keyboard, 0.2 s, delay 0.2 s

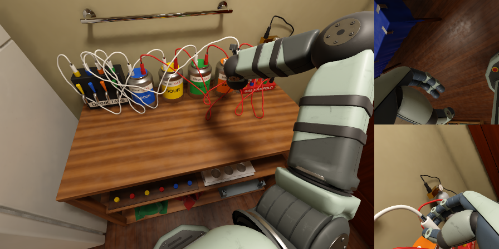R 210 300 629, -26 16 95, 96 -4 27, 10, tips 12 28 104, 20 50 105, 6 51 105, -8 36 47. L -419 331 -220, 77 63 4, 44 -58 68, 26, tips 13 -20 104, 20 -59 105, 5 -59 105, -8 -34 56. Base. Head -27 50. Camera 583, 0 77 64, 100 0 0

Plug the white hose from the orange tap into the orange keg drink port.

R> a1 f18 w7 x10
